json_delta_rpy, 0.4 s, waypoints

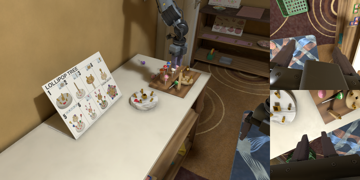R 207 -281 232, 0 0 -100, -100 4 0, 32. L 535 285 309, 0 0 -100, 0 -100 0, 94. Base. Camera 1113 354 814, -56 -60 -57, -73 68 1

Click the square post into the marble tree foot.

{"right": {"position": {"x": -71.5, "y": -18.1, "z": -24.0}, "rotation": {"roll": -0.1, "pitch": 0.1, "yaw": 15.7}}, "left": {"position": {"x": -1.1, "y": -0.1, "z": 0.0}}, "base": {"forward": 0.1, "left": 0.0, "turn_left": 0.1}}
